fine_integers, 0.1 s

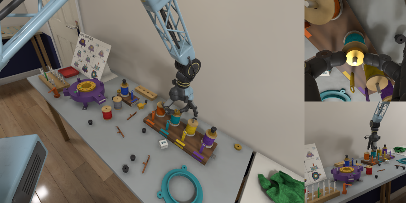R 420 -620 106, 1 -3 -100, 1 -100 3, 29, tips 0 -28 158, 30 101 175, 0 24 160, -30 99 175. Base. Camera -113 -321 645, 75 -22 -63, -22 -97 8
41962,-61974,10587,31157,189,139,2894,0,-2779,15766,3034,10127,17452,0,2445,16036,-3034,9852,17455,0,0,0

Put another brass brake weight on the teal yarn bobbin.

41966,-61967,10523,31153,194,136,3033,0,-2861,15747,3034,10285,17403,0,2463,15994,-3034,9987,17390,-7,-1,2
